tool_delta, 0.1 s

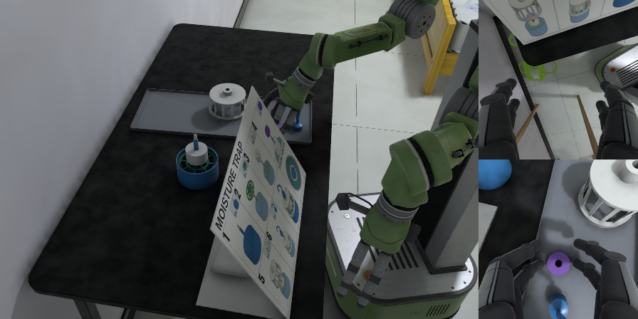R 86 795 979, -50 86 -5, -9 0 100, 50, tips 18 -33 147, 18 33 147, -18 33 146, -18 -33 146. L 230 709 469, -13 99 -3, 46 9 88, 126, tips 18 74 147, 18 -74 147, -18 -74 147, -18 74 147. Base. Camera 823, 0 69 72, 100 -1 0

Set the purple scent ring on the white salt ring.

R500500500500500500495t500505500i500495500m500495500r500505500 L500500500 B500500500
